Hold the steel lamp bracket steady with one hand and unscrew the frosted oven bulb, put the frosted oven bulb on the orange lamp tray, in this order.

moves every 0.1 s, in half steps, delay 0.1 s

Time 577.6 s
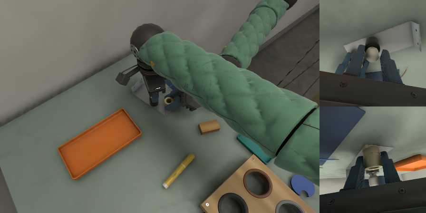C559 R505644339432573502498500400029e617610440 L494636342500600500479500598030e577546253

L502496501500570500500
L504496501500528500500
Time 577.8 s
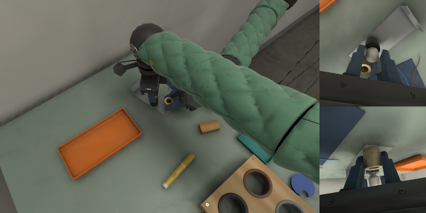C559 R505644339432573502498500400029e617610440 L494636342501600500520500598030e576544253

hold
L502498501500500500486
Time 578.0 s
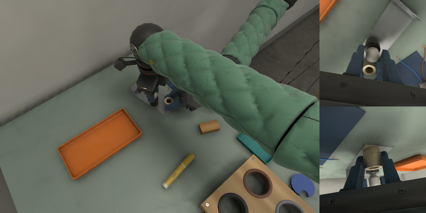C559 R505644339432573502498500400029e617610440 L494636342501600500532500595030e576543253

L501496503
hold
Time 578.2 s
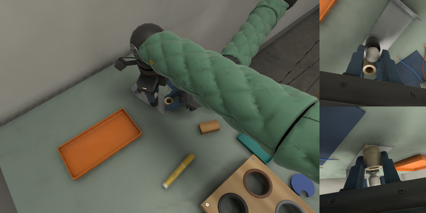C559 R505644339432573502498500400029e617610440 L494636342501600500532499595030e576543253

hold
hold
